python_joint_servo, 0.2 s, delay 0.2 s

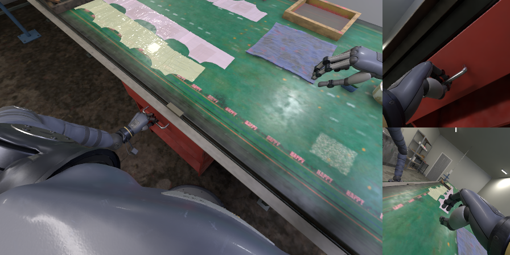R joints 66 54 -60 78 141 -68 -75, 566 -198 1011, 6 57 -82, 8 82 57, 21, tips 15 29 124, 23 65 125, 6 65 125, -10 40 66, -21 39 60. L joints 18 64 -87 81 76 56 -11, 419 352 645, 64 -24 -73, -69 24 -68, 0, tips 16 -45 121, 23 -53 125, 3 -48 122, -10 -43 56, -22 -42 51. Torso joints 655. Base. Head 22 62. Camera 111 24 1347, 43 18 -88, 38 -93 0
right.servo_j([1.145, 0.941, -1.039, 1.367, 2.469, -1.195, -1.304])
right.gripper.move(0.021)
right.move_thumb(0.015, 0.029, 0.124)
right.move_index(0.023, 0.065, 0.125)
right.move_middle(0.006, 0.065, 0.125)
right.move_ring(-0.010, 0.040, 0.066)
right.move_little(-0.021, 0.039, 0.060)
left.servo_j([0.307, 1.111, -1.519, 1.416, 1.335, 0.970, -0.193])
left.gripper.move(0.000)
left.move_thumb(0.016, -0.045, 0.121)
left.move_index(0.023, -0.053, 0.125)
left.move_middle(0.003, -0.048, 0.122)
left.move_ring(-0.010, -0.043, 0.056)
left.move_little(-0.022, -0.042, 0.051)
torso.move(0.655)
base.move(0.000, 0.000, 0.000)
head.move(0.386, 1.083)

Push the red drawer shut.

right.move_thumb(0.015, 0.028, 0.124)
right.move_little(-0.021, 0.039, 0.059)
left.servo_j([0.306, 1.115, -1.519, 1.420, 1.336, 0.972, -0.195])
left.gripper.move(0.003)
left.move_thumb(0.017, -0.038, 0.121)
left.move_index(0.023, -0.058, 0.125)
left.move_middle(0.004, -0.055, 0.123)
